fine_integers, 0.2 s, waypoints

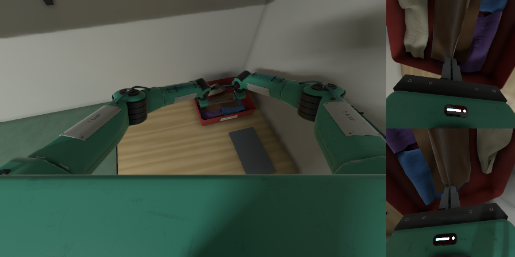R 782 -269 74, 31 -6 -95, 93 23 28, 3. L 730 -61 73, 31 -9 -95, -93 -23 -28, 2. Base. Head 0 60. Camera 124 -2 816, 50 0 -87, 0 -100 0
78242,-26922,7391,17754,22284,2055,286,72988,-6136,7254,-23290,18618,-4552,231,0,0,0,-9,10463

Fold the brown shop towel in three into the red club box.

77897,-27003,6809,17746,22271,2032,168,72566,-6119,6681,-23280,18610,-4550,116,9,-19,-5,6,10464
